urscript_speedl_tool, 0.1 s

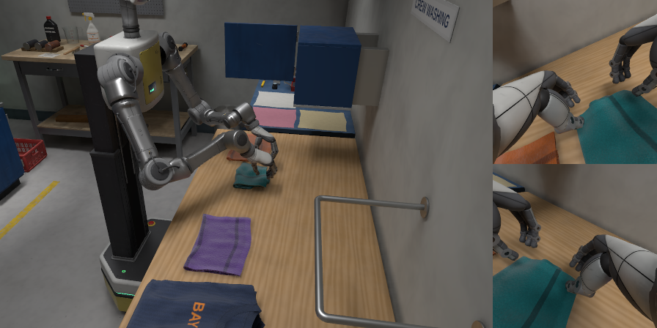R 81 871 1406, 3 96 28, 100 -2 -5, 30, tips 15 28 134, 25 74 135, 6 74 135, -12 74 131. L 94 872 1534, -2 96 -27, -99 2 15, 30, tips 15 -28 134, 25 -74 135, 6 -74 135, -12 -74 131. Base. Camera 1749, 0 51 86, 100 -1 0

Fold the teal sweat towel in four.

speedl(in_tool([-0.001, 0.003, 0.015, 0.00, 0.00, 0.00]), a=5) # right
rq_move(181) # right
set_thumb([0.000, 0.000, 0.000]) # right
set_index([0.000, 0.000, 0.000]) # right
set_middle([0.000, 0.000, 0.000]) # right
set_ring([0.000, 0.000, 0.000]) # right
speedl(in_tool([-0.007, -0.002, 0.013, 0.00, 0.00, 0.00]), a=5) # left
rq_move(182) # left
set_thumb([0.000, 0.000, 0.000]) # left
set_index([0.000, 0.000, 0.000]) # left
set_middle([0.000, 0.000, 0.000]) # left
set_ring([0.000, 0.000, 0.000]) # left
set_base([0.000, 0.000, 0.00])
